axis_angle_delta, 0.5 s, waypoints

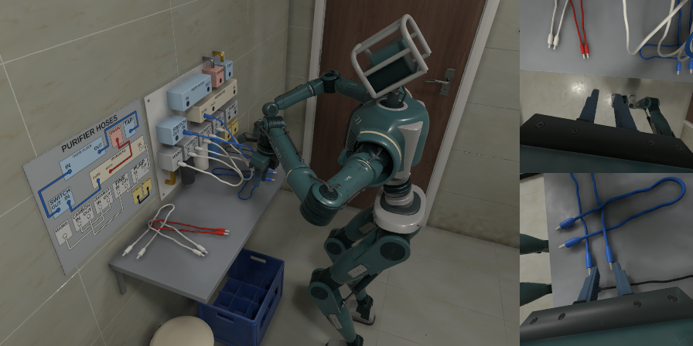R 520 -82 875, -4 49 -87, 100 5 -2, 26. L 366 319 1047, 20 -3 -98, -14 -99 0, 28. Base. Camera -28 1268 1763, 32 -77 -56, -92 -39 1

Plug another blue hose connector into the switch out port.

right position: 1.0 0.3 -1.3
left position: 0.0 0.0 0.0
base: 0.0 0.0 0.0
